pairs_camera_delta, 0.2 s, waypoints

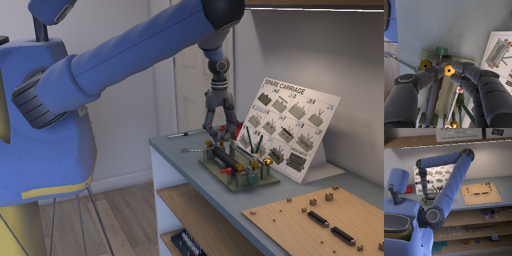R 106 29 1558, 5 95 31, 87 -19 45, 12, tips 0 -18 176, 15 16 177, -15 16 177. Base. Camera 597, -5 -95 -30

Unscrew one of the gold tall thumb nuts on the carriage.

position x=+0 y=+0 z=+0 rotation rx=+0.0 ry=-1.5 rz=-0.4 grip=-12 thumb thumb_x=+0 thumb_y=+10 thumb_z=-3 index index_x=+0 index_y=-6 index_z=-2 middle middle_x=+0 middle_y=-5 middle_z=-2 | base forward=+0 left=+0 turn_left=+0.0
